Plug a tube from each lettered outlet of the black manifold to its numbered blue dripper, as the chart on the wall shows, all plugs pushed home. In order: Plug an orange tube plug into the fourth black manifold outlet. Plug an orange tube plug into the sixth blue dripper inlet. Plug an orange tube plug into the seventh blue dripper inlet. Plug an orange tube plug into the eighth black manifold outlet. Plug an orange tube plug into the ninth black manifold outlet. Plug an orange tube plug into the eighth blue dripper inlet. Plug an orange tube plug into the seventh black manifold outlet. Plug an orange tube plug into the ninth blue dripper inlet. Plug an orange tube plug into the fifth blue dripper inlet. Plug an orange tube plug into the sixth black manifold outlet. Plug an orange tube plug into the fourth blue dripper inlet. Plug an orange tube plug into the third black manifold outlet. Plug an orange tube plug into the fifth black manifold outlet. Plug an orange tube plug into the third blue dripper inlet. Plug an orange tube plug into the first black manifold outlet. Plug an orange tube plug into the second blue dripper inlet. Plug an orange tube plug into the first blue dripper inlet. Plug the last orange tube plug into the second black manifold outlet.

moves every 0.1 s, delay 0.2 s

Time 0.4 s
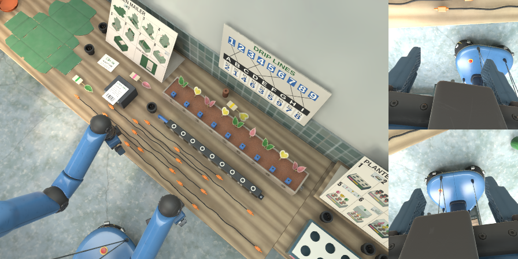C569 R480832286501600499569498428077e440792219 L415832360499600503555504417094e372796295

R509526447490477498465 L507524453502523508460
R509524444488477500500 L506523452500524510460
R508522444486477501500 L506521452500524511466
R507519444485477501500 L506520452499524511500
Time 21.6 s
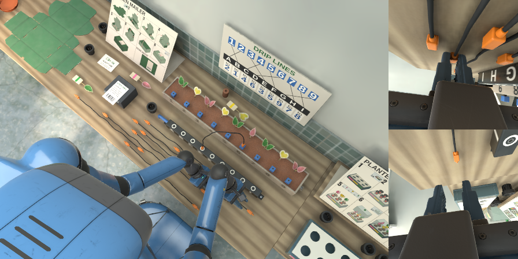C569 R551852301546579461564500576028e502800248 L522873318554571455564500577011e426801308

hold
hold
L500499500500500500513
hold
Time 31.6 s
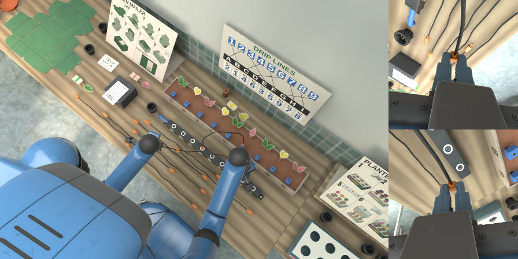C569 R556833329517598498589485543011e511796261 L457833362500595530471529409011e403800290

R524490518522511513500 L554497474491493474500
R522495519521510512500 L559501475491492475500
R518500519520510510500 L563506476492491477500
R515504519518509508500 L564511477493491480500
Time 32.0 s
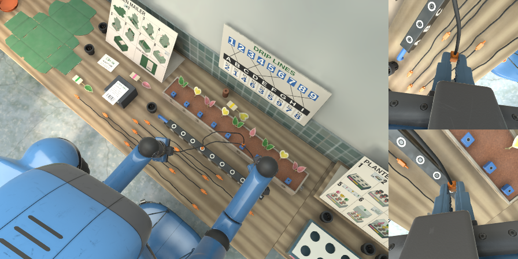C569 R566829337500596529597493524011e519795260 L480831351533592520492524403011e402800291

R511508518515508506500 L564515478494491483500
R508510516513508505500 L563518480495492485500
R504513514512507503500 L562520482496492487500
R502515513511506501500 L561522483496491488500
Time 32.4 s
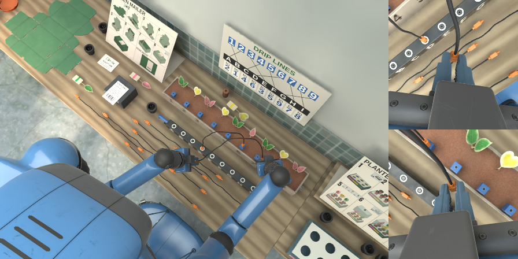C569 R572831345495586551599499510011e521795257 L508837342553583518510515402011e405801297

R500517512510506501500 L560524484496491489500
R499517511509506500500 L559525484497492491500
R497518510509506500500 L557525485497492492500
R496518509508505500500 L554525487497492493500
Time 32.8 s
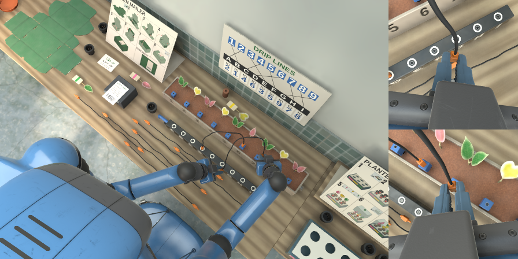C569 R573838350499577564600500501011e518796254 L534848335562575522525507403011e420801303

R497513507506504499500 L542520490498494495500
R498509504504503499500 L528513493499496496500
L514507496
R498501500
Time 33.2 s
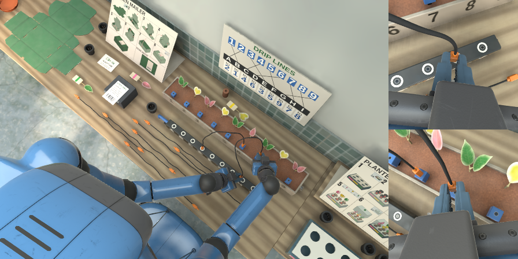C569 R572844353504570571600500494011e516797252 L552856330566570526535502406011e436799304

hold
hold
hold
hold
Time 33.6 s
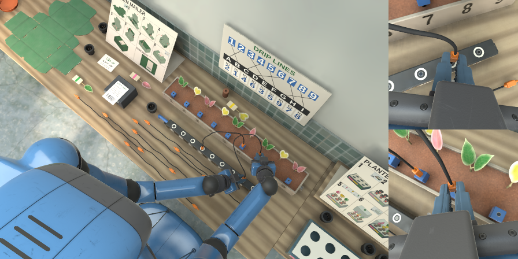C569 R571845353504570571600500494011e515798252 L553857330566570526535502406011e437799305

hold
R500499500
hold
hold
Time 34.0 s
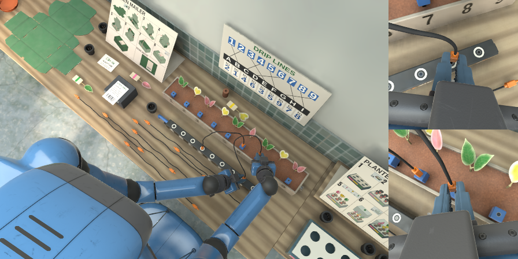C569 R572845353504570571600500494011e515798252 L554857330566570526535502406011e437799305

R500505500 L500505500499500500500
R500510500 L500510500
R500511500 L500511500
R500509500 L500509500
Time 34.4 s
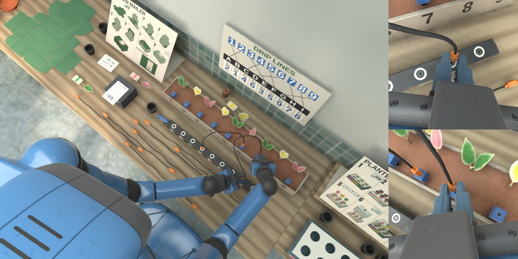C569 R572847353504570571600500494011e516797253 L554859330566570525535501406011e438799305

R500507500 L499507499
R500506500 L499506499
R499509499 L499509500
R499512499 L500512500
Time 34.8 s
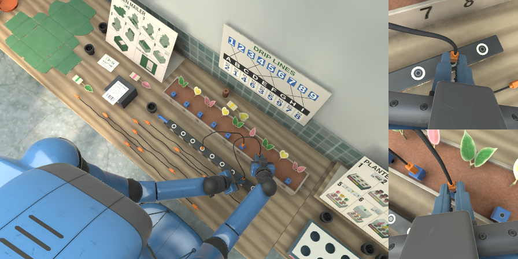C569 R572850354504570571600500494011e516797253 L554863330566570525535501406011e439798305

R500516499 L500515500
R500517500 L500516500
R500515500498500502500 L500515501
L499510500
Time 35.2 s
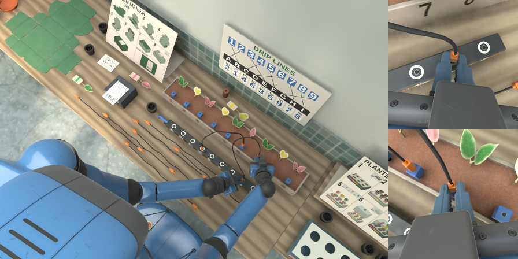C569 R572853353505569573600499494011e516797253 L554865330568568526535501406011e440798305

R499505500 L499505500
R499500500 L499500500
R499498500 L499499500
hold
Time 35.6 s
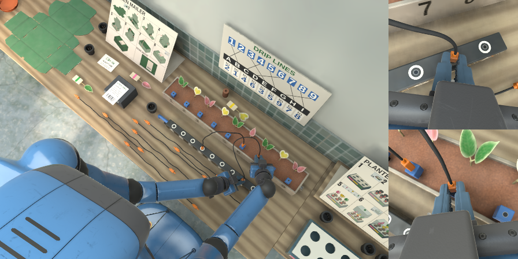C569 R572853353505569572600500494011e516797253 L554865330568569526535501406011e440798305

L500499500500500500500
hold
hold
hold
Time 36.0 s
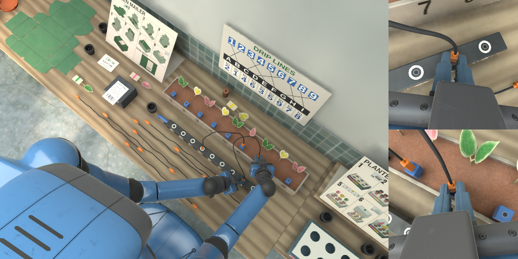C569 R572853353504570571600500494011e516797253 L554865330567570525535501406011e439798305

hold
R499498500500500500517 L499499500500500500517
hold
hold
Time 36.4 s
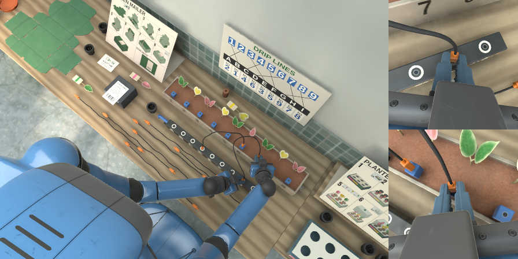C569 R572853353504570571600500494011e516797253 L554865330566570525535500406011e439798305

hold
R500501499
hold
R500498498 L498498499
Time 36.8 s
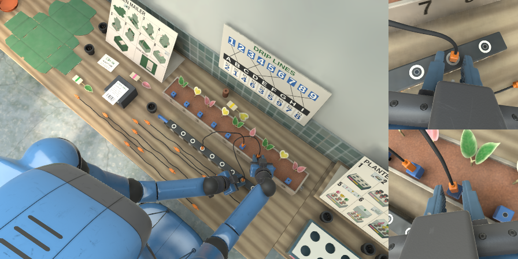C569 R571852353504570571600500494028e516797253 L553865330566570525535500406028e439798305

R499494494 L495494498
R498488487 L487488496
R497481481499499499500 L477481496501501502500
R493479477495497497500 L466478500502503506500
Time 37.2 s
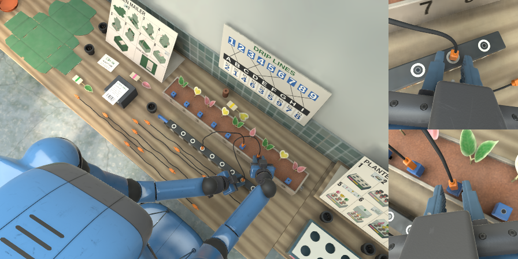C569 R571850351504570571600500494028e515798251 L551862329566571525535500406028e435799304

R488480477491494496500 L457478506503505510500
R484484479488492495500 L450480513503507514500
R481488481485491494500 L446483519504509517500
R478491483484490494500 L444486523504510519500
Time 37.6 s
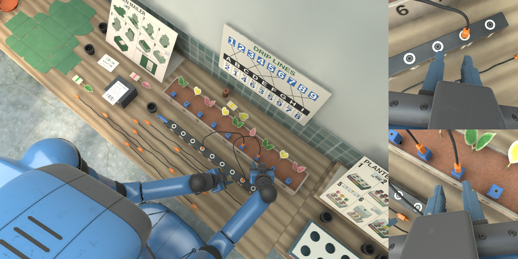C569 R568842342503576564600495500028e511799246 L536854330560577524529507405028e424801303

R475494484484490494500 L443489524504510519500
R472496484484490493500 L442490526504510520500
R470498484484490493500 L442492527503511520500
R469501485484490494500 L442495529503511520500
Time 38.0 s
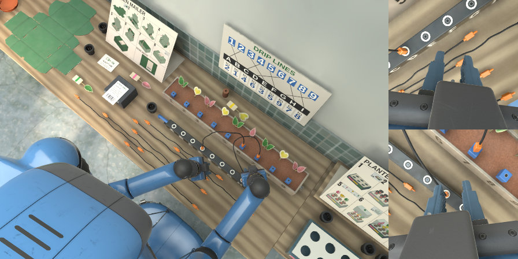C569 R558838334504589545598488516028e508800245 L511848340540589521510518402028e413802301

R468504487483490494500 L443497531504510520500
R467507488483490493500 L443500532504510521518
R467509489484490493500 L443503533503510521500
R467512490484490494500 L444505534503511521500
